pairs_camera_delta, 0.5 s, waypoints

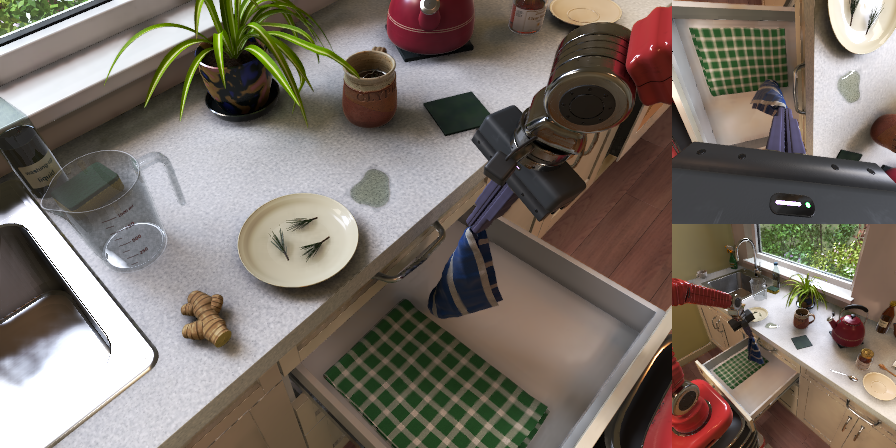R 202 -5 704, -14 48 87, -51 -79 35, 1. Camera 882, -7 -65 -76

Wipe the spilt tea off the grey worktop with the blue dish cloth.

position x=-35 y=-21 z=+34 rotation rx=+1.1 ry=-2.8 rz=-5.2 grip=-1
